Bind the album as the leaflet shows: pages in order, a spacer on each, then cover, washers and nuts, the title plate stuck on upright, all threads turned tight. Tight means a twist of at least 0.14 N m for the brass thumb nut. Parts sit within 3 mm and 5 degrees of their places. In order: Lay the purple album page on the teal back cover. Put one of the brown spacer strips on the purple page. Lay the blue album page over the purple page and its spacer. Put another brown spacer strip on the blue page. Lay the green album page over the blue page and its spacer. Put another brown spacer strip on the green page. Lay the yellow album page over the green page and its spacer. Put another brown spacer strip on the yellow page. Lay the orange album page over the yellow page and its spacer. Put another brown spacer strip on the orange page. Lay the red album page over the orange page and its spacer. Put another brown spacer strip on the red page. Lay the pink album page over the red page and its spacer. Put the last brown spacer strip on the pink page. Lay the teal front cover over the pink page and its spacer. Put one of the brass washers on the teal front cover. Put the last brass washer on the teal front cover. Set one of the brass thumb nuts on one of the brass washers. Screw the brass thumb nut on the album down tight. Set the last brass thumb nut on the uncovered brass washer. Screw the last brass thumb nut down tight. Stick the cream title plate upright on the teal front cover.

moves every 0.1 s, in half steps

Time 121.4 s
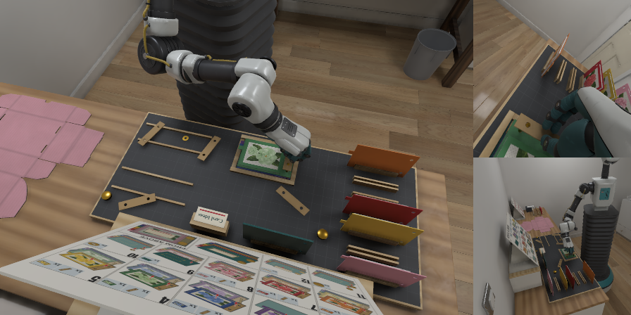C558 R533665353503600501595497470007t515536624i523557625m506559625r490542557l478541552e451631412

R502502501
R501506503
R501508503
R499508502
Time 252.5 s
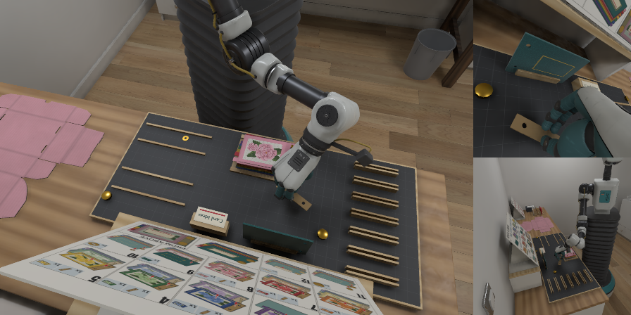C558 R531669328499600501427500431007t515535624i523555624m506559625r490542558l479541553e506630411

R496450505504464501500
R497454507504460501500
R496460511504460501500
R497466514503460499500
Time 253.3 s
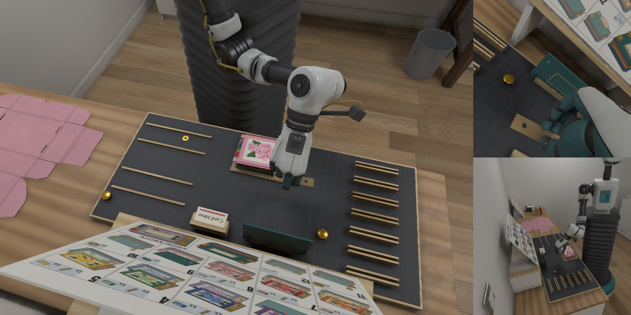C558 R530658333497600505473504404007t515535624i523555624m506559625r490542558l479541553e497636417

R500490522502460494500
R502492522504460495500
R502492522503460497500
R503492520503460497500
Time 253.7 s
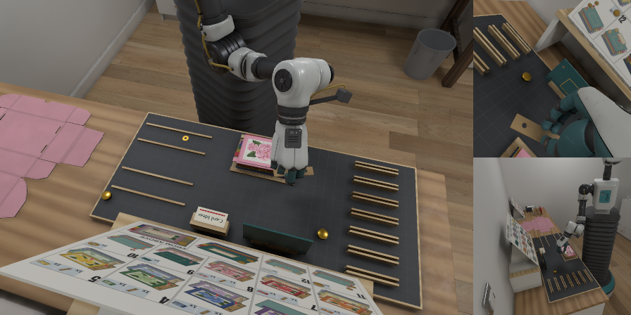C558 R530657336499600506500506400007t515535624i523555624m506559625r490542558l479541553e492638420

R503492520501458496500
R503492520501458498500
R502492522501460498500
R503492520501460498500
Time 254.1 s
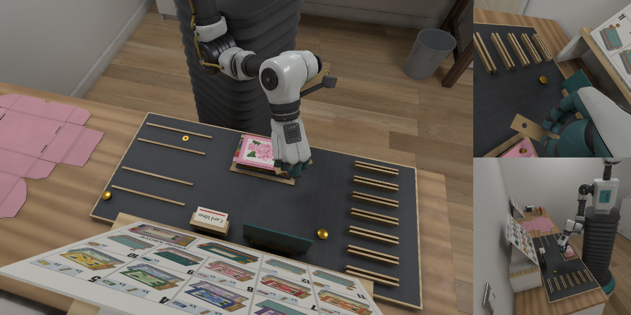C558 R531656340498600506527507404007t515535624i523555624m506559625r490542558l479541553e486639421

R501494520501460498500
R501496520499458497500
R502498522499458497500
R502500522500460496500
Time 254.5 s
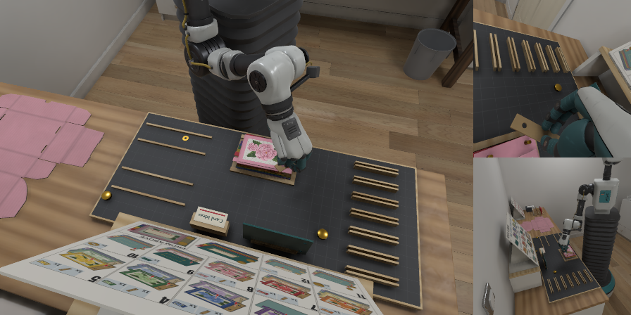C558 R531656344498600505553506415007t515535624i523555624m506559625r490542558l479541553e478640420

R504502523500460496500
R504502523498460495500
R505504521495460496500
R505504521495460496500
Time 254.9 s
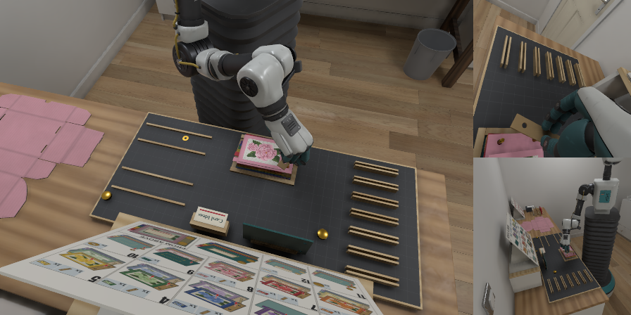C558 R532657347499600503574502432007t515535624i523555624m506559625r490542558l479541553e470640419

R505504521497460497500
R505504521498460495500
R506506519496462494500
R504508517495468496500
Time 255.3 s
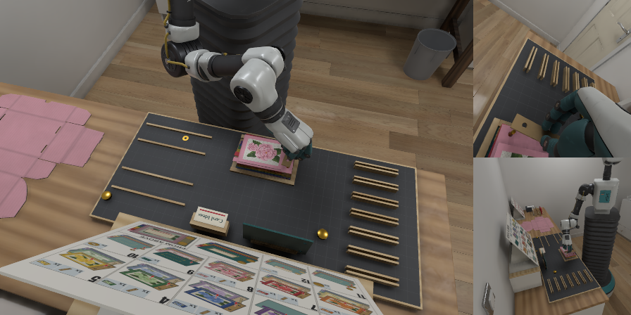C558 R533658351501600501587499451007t515535624i523555624m506559625r490542558l479541553e463638418

R502510511497478497500
R504508508499486497500
hold
R501500503
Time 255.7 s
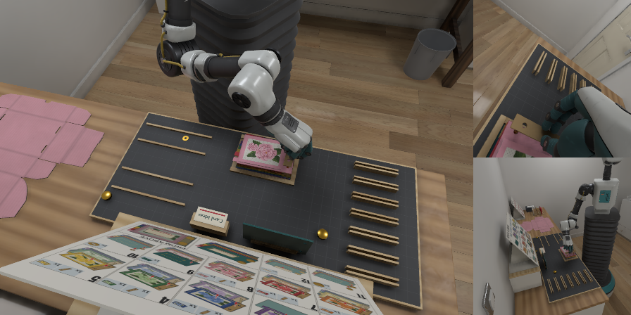C558 R533660352503600499592497462007t515535624i523555624m506559625r490542558l479541553e460638417

hold
hold
R502500501500498500500
R502506501502496501500
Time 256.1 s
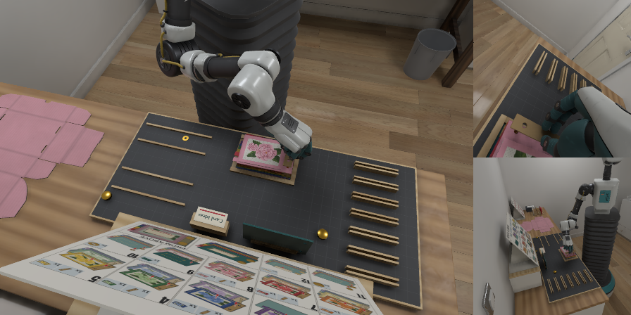C558 R533661352503600499592497462007t515535624i523555624m506559625r490542558l479541553e460638417

R502510501501496503500
R502510501501496503500
R504508501
R504506501
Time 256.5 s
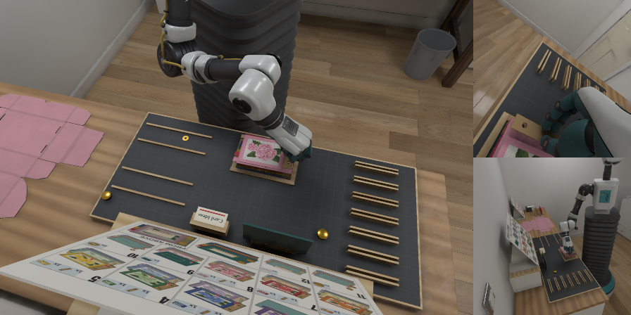C558 R533663352502600500593498464007t515535624i523555624m506559625r490542558l479541553e461638417

R502506501
R501506503
R501506503
R501504503
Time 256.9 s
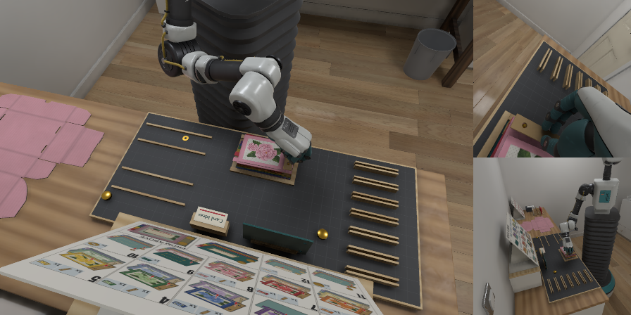C558 R533665352502600500593498464007t515535624i523555624m506559625r490542558l479541553e461638418

R502502501
hold
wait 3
R501498503
R501502503
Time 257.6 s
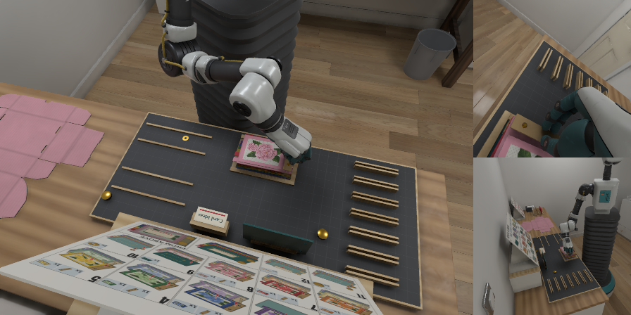C558 R533665352502600500593498464007t515535624i523555624m506559625r490542558l479541553e461638418

R501506503502500501500
R502508501
R502506501
hold
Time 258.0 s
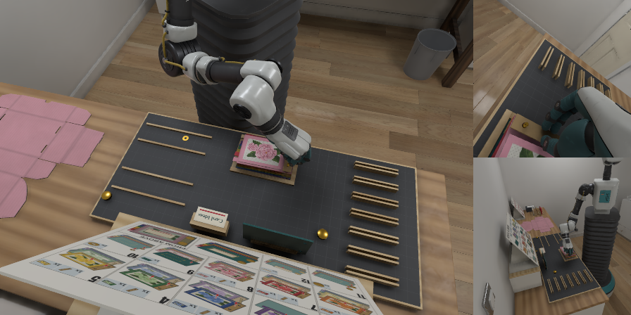C558 R533667352502600501593499464007t515535624i523555624m506559625r490542558l479541553e461638418

R501500503
hold
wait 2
Rt500504499i500499500m500497499
Rt500500499i500504501m500501500r500500502l501499502
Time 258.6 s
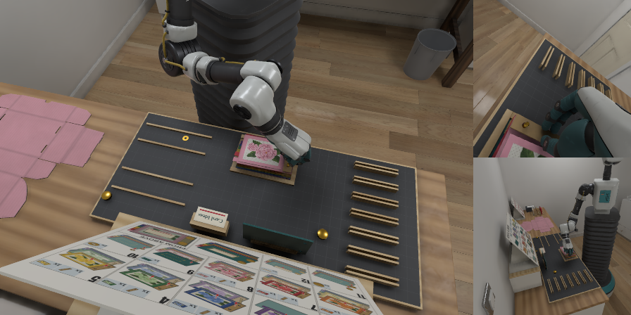C558 R533667352502600501593499464007t515535624i523555625m506559625r490542558l479541553e461638418

Rt500495500i500508501m500505500r500499506l500499504
Rt500493501i500509501m500506500r500499505l500499503
Rt500494501i500506500r500500502
Rr500500502l500500502
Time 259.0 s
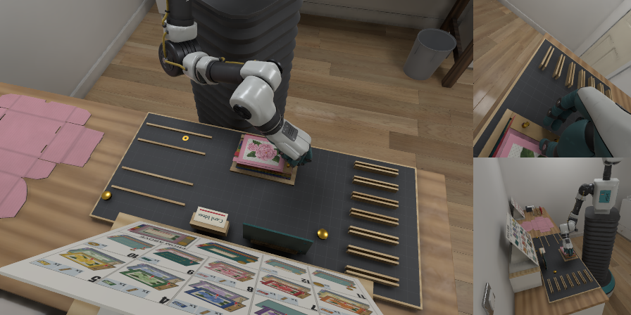C558 R533667352502600501593499464019t515530624i523564625m506564625r490541563l478540556e461638418

Rr500500502
hold
R500496500r500500502l500500501
R500492500
R501486503r500499501l501500501
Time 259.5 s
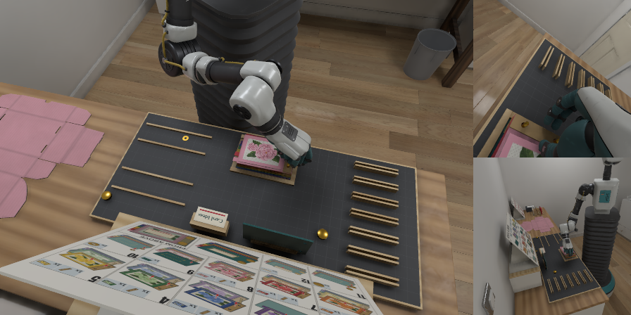C558 R533667352502600501593499464021t515529624i523565625m506565625r490541565l478540558e461638418

R501480503
R501476503l501499501
R502474501
R502480501
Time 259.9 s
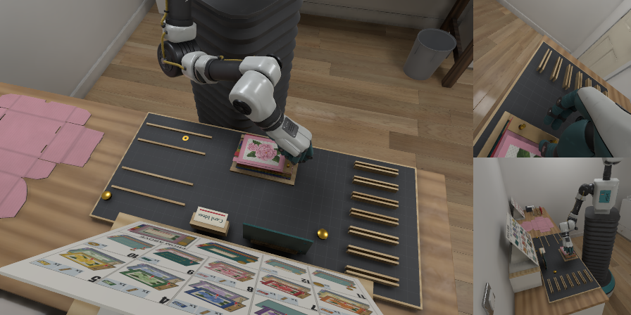C558 R533663352502600501593499464021t515529624i523565625m506565625r490540566l479539559e461638417

R502488501
hold
hold
R494490493503508499500t500501500
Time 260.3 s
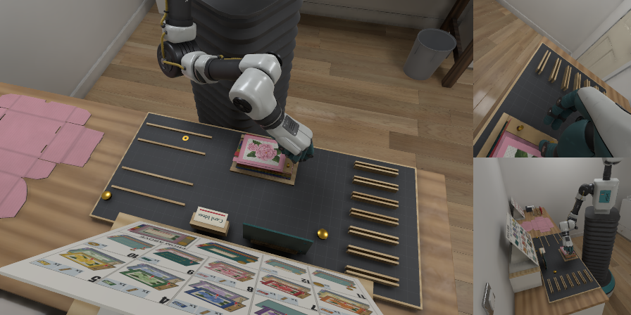C558 R533662352502600501593499464021t515529624i523565625m506565625r490540566l479539560e461637416

R487484484503516497500t500507498i500497499m500497499l500500499
R476476474507526494500t500501500i501500500m499500500l500501500
R470472467508534490500t501507498i500497499m500497499r500501499l500500499
R467468462509538488500t501512497i499494499m500494498r500500497l500500497
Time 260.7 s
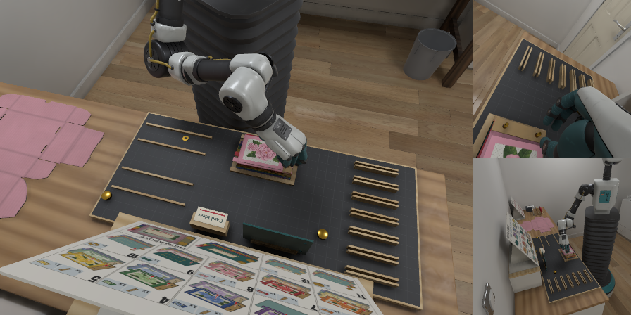C558 R528658346507600505585497448013t516534623i524562625m506563624r490540565l479539559e453634412

R467470462509540488500t502517495i498492498m500492497r500500497l501500497
R468472460509540488500t499493502i500502501m500502501r500500501l500500502
R467476458509542488500r500500502l500500502
R467478456507540488500r500500502
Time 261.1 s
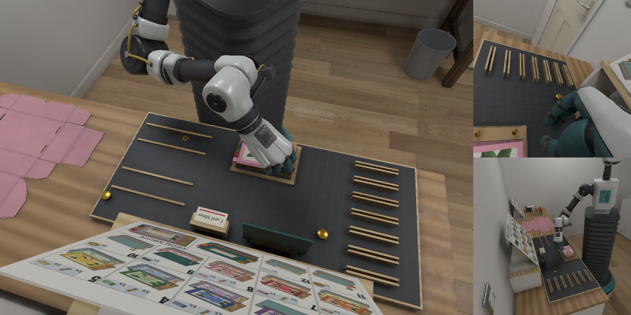C558 R522653338517598508567494426014t515533624i523562625m506562625r490540565l478539559e442627406

R467482456507540488500m500502501r500500501l500500501
R469486456505540487500
R469488456506540485500i500501500
R470490455506540485500
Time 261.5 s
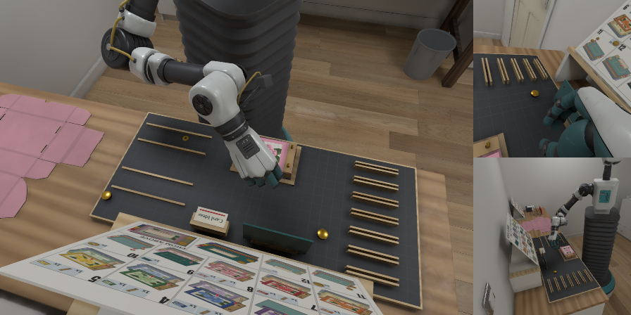C558 R517651331527596506548492413018t515530624i523563625m506563625r490540566l478539560e433621403

R468490454506540485500
R467492456506540485500
R467490456504538484500
R467490456504538484500
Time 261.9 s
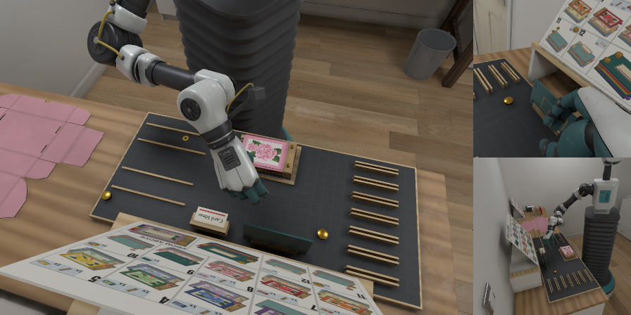C558 R510649320539592500519492402018t515530624i523563625m506563625r490540566l478539560e428616401

R467490456504540484500
R466492455506540483500
R465494457506538483500
R464496459506538483500
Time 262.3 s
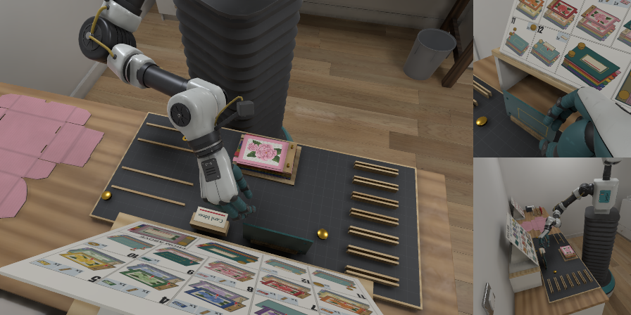C558 R503648311548587493493496400018t515530624i523563625m506563625r490540566l478539560e426612399

R465498461506538485500
R471498468505532487500
R479500475504524491500
R488498487500514494500
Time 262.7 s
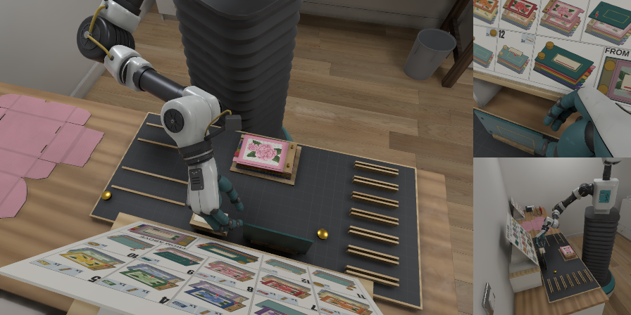C558 R498648305553583485473500404018t515530624i523563625m506563625r490540566l478539560e425611398

hold
hold
hold
R506504500
R511512498502500501500
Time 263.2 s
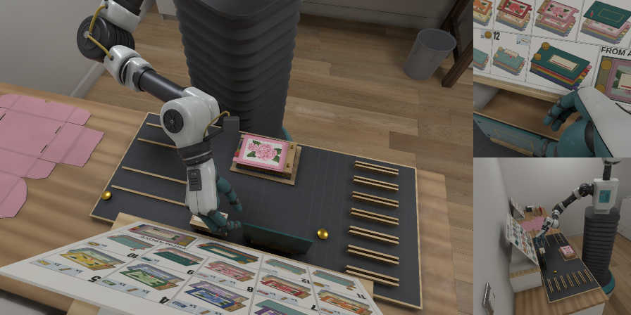C558 R497648305554583484472500404018t515530624i523563625m506563625r490540566l478539560e426611398

R518522496
R523526496
R526530495
R523530496
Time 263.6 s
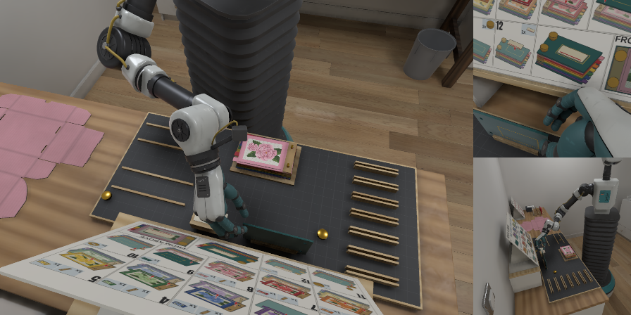C558 R501653303554583485472501404018t515530624i523563625m506563625r490540566l478539560e434619400

R520526497500498500500
R515518499
R509510499500500500500
hold
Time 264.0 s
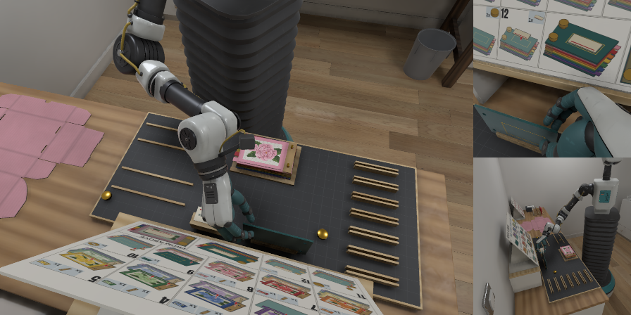C558 R504658303554583486473501404018t515530624i523563625m506563625r490540566l478539560e440624402

hold
hold
Rt500505500i500496500m500495500
hold
Rt500505500i500495500m500495500
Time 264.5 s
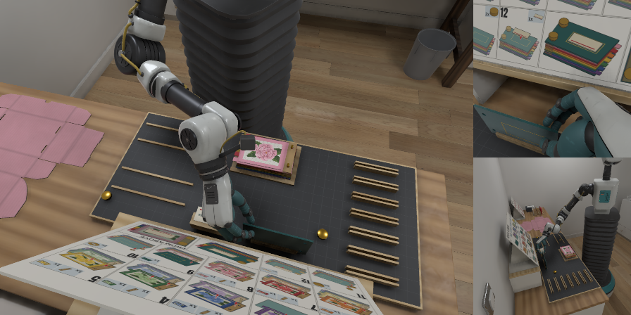C558 R504658303554583485472501404014t515532625i523562625m506561625r490540566l478539560e440624402

Rt500505500i500495500m500495500
Rt500505500i500495500m500495500
Rt500505500i500495500m500495500
Rt500505500i500495500
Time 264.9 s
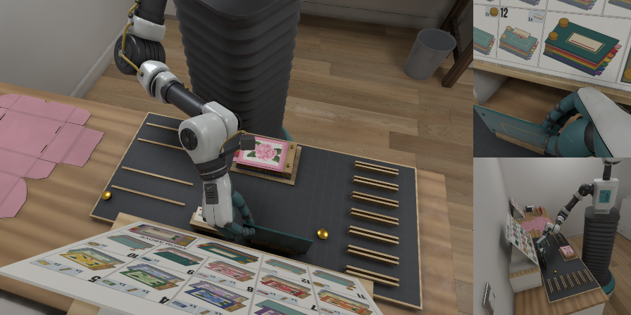C558 R504658303554583485472501404002t515538625i524555626m506555626r490540566l478539560e440624402

Rt500503499i500499500m500498499
Rt501507497i499498499m500497498r500500499l501500499
Rt501511496i499496498m499495497r500500497l501500497
Rt501512496i499495498m499494497
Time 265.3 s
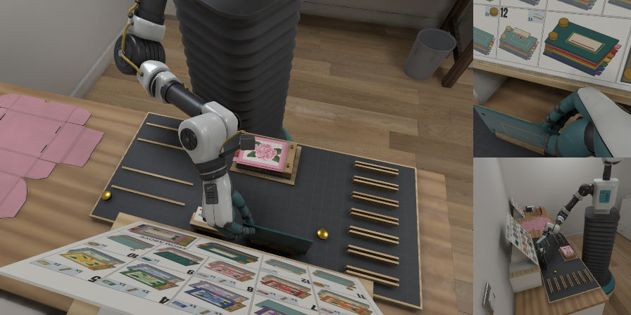C558 R504658303554583485472501404000t515539624i523554626m506554626r490540565l479539558e440624402

Rt501512496i499494498m499493497r500500497l501500497
Rr500500497l501500498
Rm500494497r500500497l501500498
Rr500500497l500500498
hold
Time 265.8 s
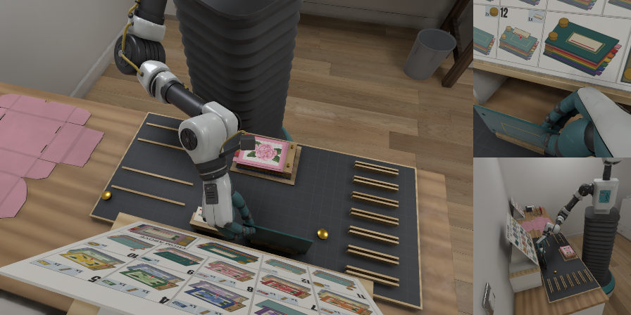C558 R504658303554583485472501404000t515539624i524554626m506554625r490540560l479539554e440624402

Ri499495498r500501497l500500498
R501490503499500497500
R501482503498500495500
R501470503498500493500t501511496r499501499l500501499
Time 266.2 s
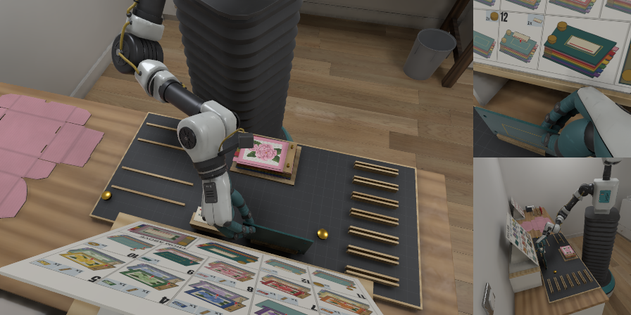C558 R504656303555582485472501404000t515539624i524554625m506554625r490541558l479539552e439623402

R500460504499500491500
R502452507499500491500m500495498r500501499l500501499
R503456510r500501499l500501499
R504468508l500501499
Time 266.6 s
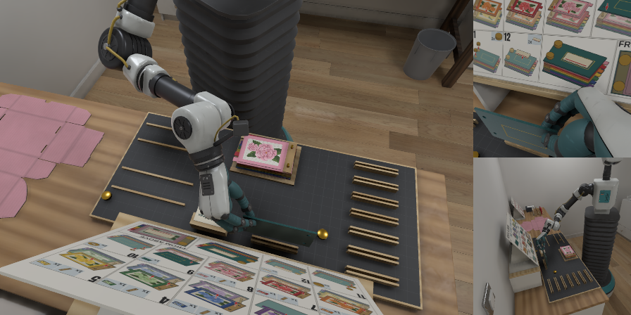C558 R504649304559579484472501404000t515539624i524554625m507554625r490542557l478541551e433619400

Rm499495498r500501499
hold
hold
R499496508507500498500
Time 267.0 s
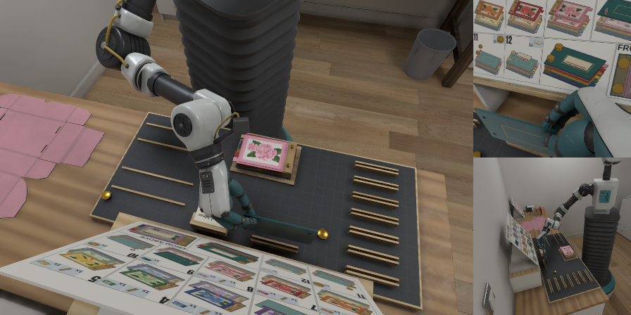C558 R504648304559579484472502404000t515539624i524554625m506554626r490542556l478541551e432618399

R499496515517500496500
R497496525526500495500
R500498530534500494500
R499496536539500493500
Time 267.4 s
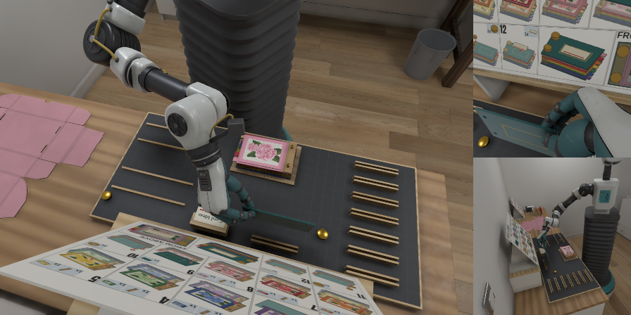C558 R504648308562579496472517405000t515539624i524554625m506554626r490542556l478541551e429612396

R499496538541500492500
R497496542541500494500
R495498541541500494500
R495498541541500494500
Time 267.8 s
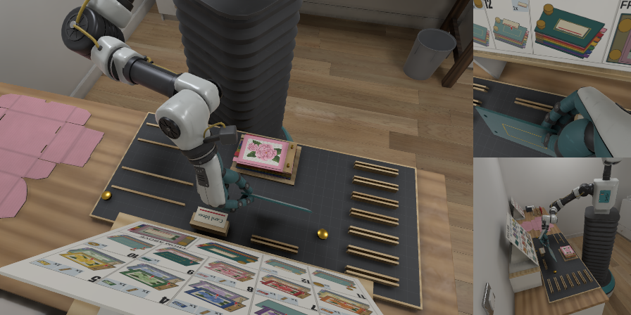C558 R503648317566572519474546415000t515539624i524554626m506554626r490542556l478541551e423602392

R496496539541502492500
R498496540541502492500
R496498539539502493500
R495500541539500493500
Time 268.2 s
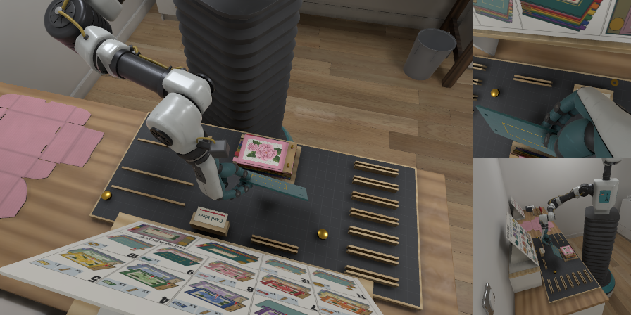C558 R503647325570563534475566429000t515539624i524554626m506554626r490542556l478541551e421594388

R495500541540500491500
R500500540541500492500
R500504540541500492500
R499508542541500492500
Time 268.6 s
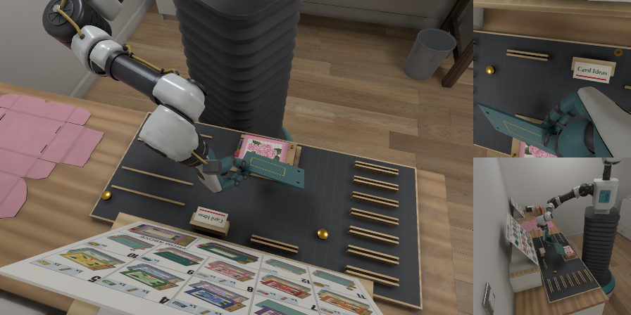C558 R502648334574545550480586452000t515539624i524554626m506554625r490542556l478541551e421592387

R497510542540500491500
R497514542541500494500
R499518542541500494500
R498522544541502494500
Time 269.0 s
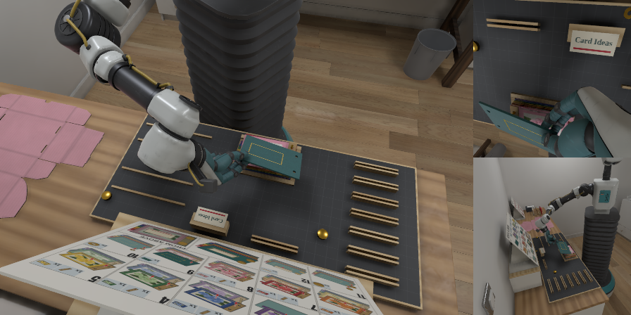C558 R502650341576529559484595474000t515539624i524554626m506554625r490542556l478541551e424597387

R497522544540502496500
R497522544540500496500
R497522542538500495500
R499520536532500495500
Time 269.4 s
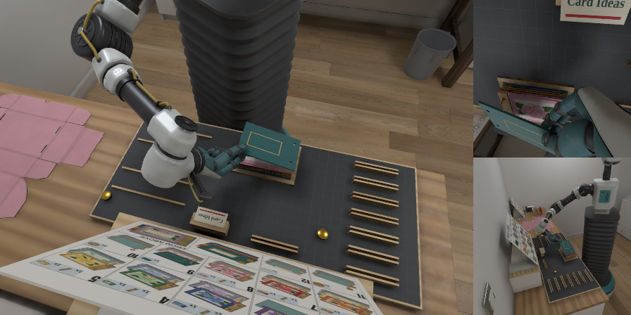C558 R501655350577507563488599503000t515539624i524554626m506554625r490542556l478541551e428604389

R498516529525500496500
R500506517513500499500
R501500509506500500500
hold
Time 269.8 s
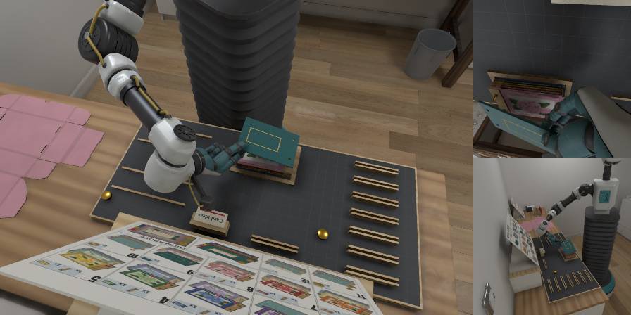C558 R501656353577501563489599512000t515539624i524554625m506554626r490542556l478541551e430608390

hold
hold
R502502501496500499500
R502510501494498498500
R502516501494498498500
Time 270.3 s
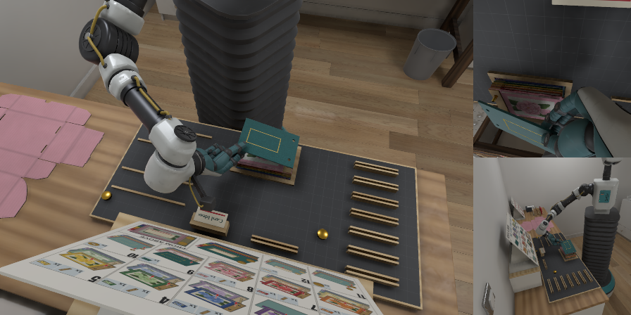C558 R501657353577502564489599511000t515539624i524554625m506554625r490542556l478541551e430608390

R502518501495498496500
R502514501494500498500
R502510501
R502508501
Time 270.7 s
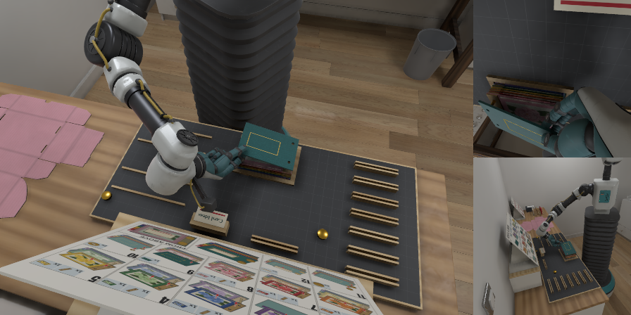C558 R501661353577502564491599507000t515539624i524554625m506554625r490542556l478541551e431610391

R501508503
R501506503
R499504502
hold
